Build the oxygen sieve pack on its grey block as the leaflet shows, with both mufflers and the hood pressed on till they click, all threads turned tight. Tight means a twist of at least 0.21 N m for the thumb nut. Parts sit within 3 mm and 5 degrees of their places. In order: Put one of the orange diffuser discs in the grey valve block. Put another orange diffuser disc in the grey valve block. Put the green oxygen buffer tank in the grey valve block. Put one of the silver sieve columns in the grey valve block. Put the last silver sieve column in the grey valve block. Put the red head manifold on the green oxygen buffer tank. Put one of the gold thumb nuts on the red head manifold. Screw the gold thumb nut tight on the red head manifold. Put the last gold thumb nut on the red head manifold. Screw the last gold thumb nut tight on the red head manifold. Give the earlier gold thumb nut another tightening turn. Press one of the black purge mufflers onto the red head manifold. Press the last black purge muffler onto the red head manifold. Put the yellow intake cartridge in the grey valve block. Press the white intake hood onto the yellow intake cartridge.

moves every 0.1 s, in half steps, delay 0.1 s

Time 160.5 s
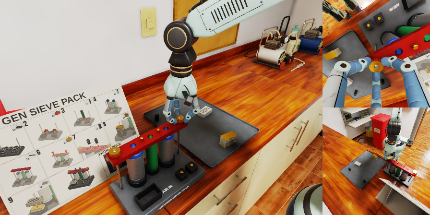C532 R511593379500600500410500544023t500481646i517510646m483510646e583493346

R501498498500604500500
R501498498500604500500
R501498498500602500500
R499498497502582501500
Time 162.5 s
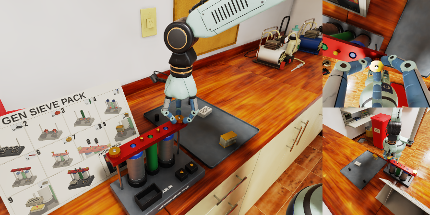C532 R511593378500600500588500547023t500481646i519508647m485511646e583493345

R500498500500510500500t501520490i472490484m519480485
R500498500500510500500
R500498500500512500500
R500498500500512500500t501520490i471491484
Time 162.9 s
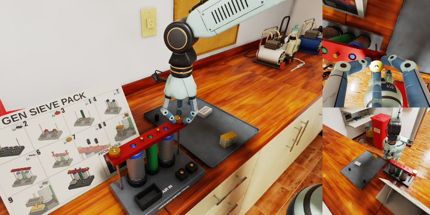C532 R511593378500600500591500540023t500481646i519508646m485511646e583493345

R500500500500500500500
R500500500500494500500
Rt501520490m518479485
hold
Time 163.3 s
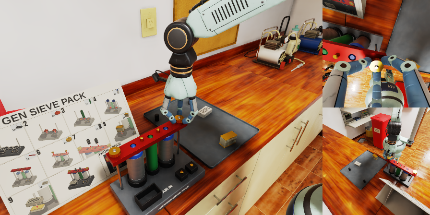C532 R511593378500600500592500540023t500481646i518509646m485511646e583493345

hold
R500500500500514500500
R500500500500526500500
R500500500500520500500
